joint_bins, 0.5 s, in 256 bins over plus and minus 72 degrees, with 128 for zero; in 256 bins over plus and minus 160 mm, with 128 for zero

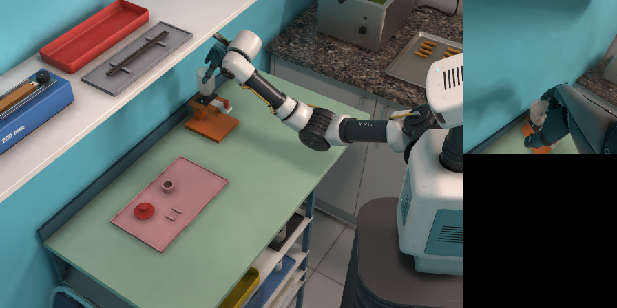R joints 52 28 80 -7 -92 78, 606 -523 1165, 55 6 -83, 9 -100 -1, 57, tips 15 -2 125, 15 96 126, 6 44 74, -10 40 66, -21 39 59. Torso joints 389. Base. Camera 333 899 2244, 10 -70 -71, -99 -12 -2

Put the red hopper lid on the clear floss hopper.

126 106 134 116 129 121 83 128 138 128 128 117 128 128 128 127 128 128 127 128 128 128 128 128 128 128
